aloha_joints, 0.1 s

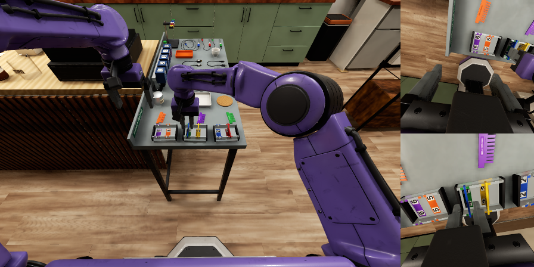R joints 122 -15 36 60 -3 -78 66, 559 47 65, 0 0 -100, -3 -100 0, 24. L joints 157 4 10 89 16 -81 33, 529 206 206, 0 0 -100, 0 -100 0, 94. Torso joints 691. Camera 126 0 551, 62 -1 -78, -1 -100 0
[2.735, 0.062, 0.167, 1.559, 0.271, -1.409, 0.580, 1.00, 2.137, -0.257, 0.623, 1.050, -0.052, -1.361, 1.159, 0.25, 0.691]

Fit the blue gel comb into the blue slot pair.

[2.734, 0.062, 0.167, 1.559, 0.271, -1.410, 0.580, 1.00, 2.128, -0.258, 0.618, 1.047, -0.056, -1.355, 1.154, 0.25, 0.691]
